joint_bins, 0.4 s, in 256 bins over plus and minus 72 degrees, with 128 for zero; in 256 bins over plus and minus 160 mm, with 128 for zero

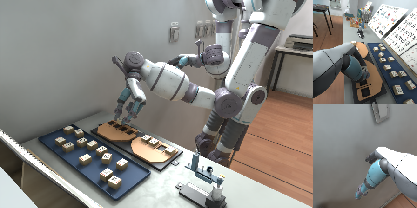R joints -9 12 -54 137 -75 -107 133, 335 -85 145, 82 -3 -58, -4 -100 0, 119, tips 21 -14 152, 30 130 154, 6 130 155. L joints 21 1 -17 101 -48 -114 136, 616 259 63, 55 32 -77, 58 -81 8, 8, tips 22 -38 153, 23 -78 155, 9 -55 79. Torso joints 568. Base. Camera 684 1030 474, -23 -88 -41, -97 23 4

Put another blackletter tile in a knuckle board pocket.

128 128 128 128 128 128 128 255 128 128 128 128 128 128 128 128 128 127 127 129 125 127 129 132 0 128 128 128 128 128 128 128 128 128 128 128 128 128
